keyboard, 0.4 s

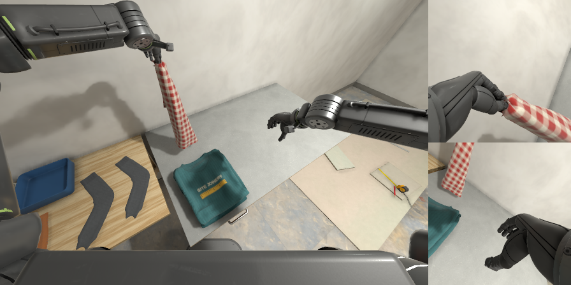R 239 418 375, 0 100 0, -31 0 95, 56, tips 12 5 104, 17 74 105, 3 73 105, -10 73 103, -23 75 92. L -207 228 567, -16 93 34, 2 34 -94, 0, tips 13 -30 105, 18 -42 105, 5 -41 106, -11 -38 102, -23 -40 91. Base. Head 0 52. Camera 1590, 0 79 61, 100 0 0

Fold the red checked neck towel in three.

L> d3 r9 s9 i1 e1 j1
